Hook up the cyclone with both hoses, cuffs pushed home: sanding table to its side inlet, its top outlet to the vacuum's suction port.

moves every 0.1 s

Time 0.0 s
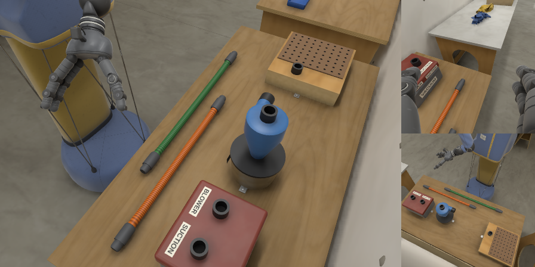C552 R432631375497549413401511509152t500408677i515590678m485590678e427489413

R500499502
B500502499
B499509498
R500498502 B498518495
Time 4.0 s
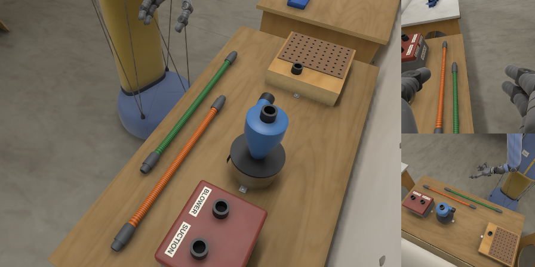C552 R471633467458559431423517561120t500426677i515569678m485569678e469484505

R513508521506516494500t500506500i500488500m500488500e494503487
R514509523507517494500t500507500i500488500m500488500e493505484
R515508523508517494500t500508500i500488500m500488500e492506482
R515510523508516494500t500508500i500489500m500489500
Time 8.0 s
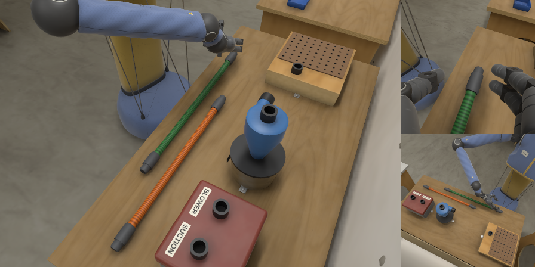C552 R526697524519560577598494481076t500449677i515548678m485548678e409604431

R504511497495518505500e481511500
R503510498495517505500e481509500
R503510499495516504500e485507500
R505513502496511503500
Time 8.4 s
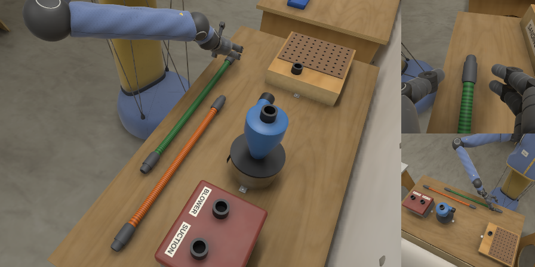C552 R528702522532568566590499457076t500449677i515548678m485548678e403607431

R506513504496506503500
R504508504
R501502503
hold
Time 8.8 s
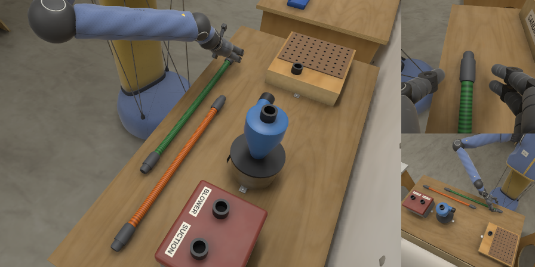C552 R530706523534571562588500452076t500449677i515548678m485548678e405609431

hold
hold
hold
R501498502
hold
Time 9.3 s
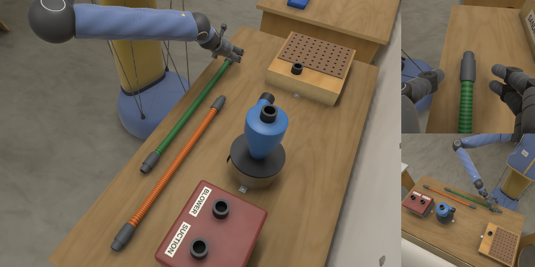C552 R530706523534571562588500452076t500449677i515548678m485548678e405609431

hold
hold
R503509506t500505500i500495500m500495500
R505520511
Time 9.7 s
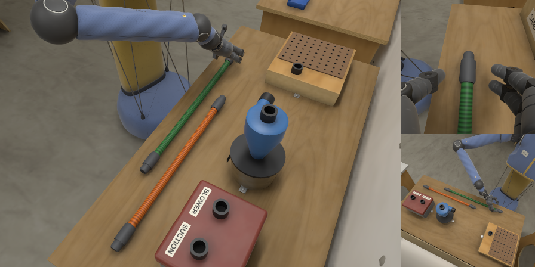C552 R531709525534571562588500452072t500452677i515546678m485546678e406610431

R506524514t500505500i500495500m500495500
R507522515t500505500i500495500m500495500e513515505
R506519514t500505500i500495500m500495500e512511504
R505516512t500505500i500495500m500495500e509511504
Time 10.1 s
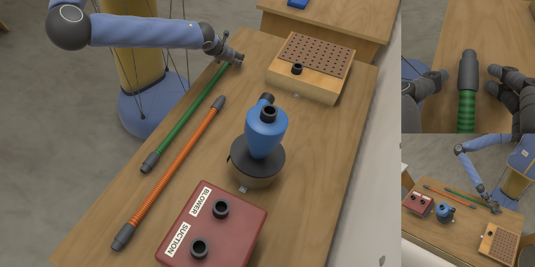C552 R533717529534571562588500452062t500457677i515541678m485541678e412617433

R503508507t500505500i500495500m500495500
Rt500505500i500495500m500495500
Rt500506500i500495500
Rt500506500i500495500m500495500
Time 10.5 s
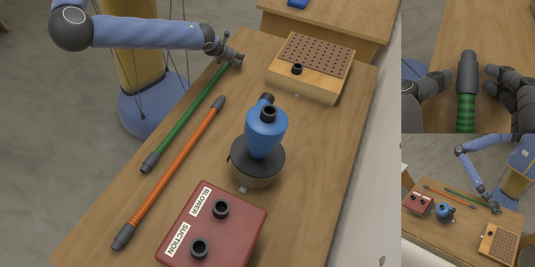C552 R534719531535570562588499452050t500464677i515535678m485538678e413619434

R499501502t500506500i500495500
Rt500506500i500495500
Rt500506500i500495500m500495500
Rt500506500i500495500
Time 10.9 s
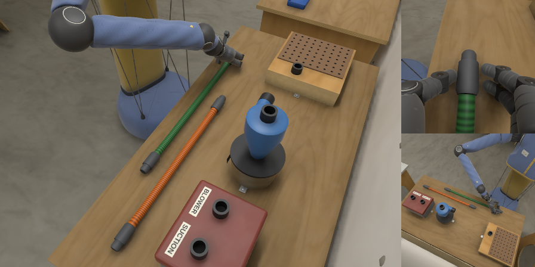C552 R535719531535570562588499452040t500471677i515529678m485536678e413619434

Rt500506500i500495500m500500501
Rt500506500i500495500m500501500
Rt500499500i500495500
Rt500507497i500495498m500494499
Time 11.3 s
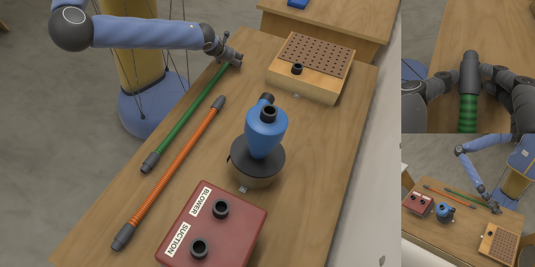C552 R534719531535570562588499452035t500474677i515526679m485537678e413619434

Rt500520492i500485495m500483497
Rt500532485i500477491m500474493
Rt500532484i500472489m500476493
Ri500470488m500477493
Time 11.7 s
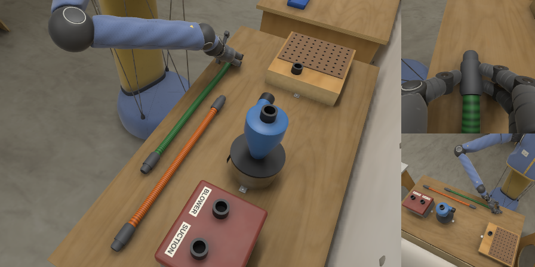C552 R534719531535570562588499452028t500479675i515526678m485531677e413619434

hold
hold
R499487501
R499472501499500501500
R503458499497499500500e502473494
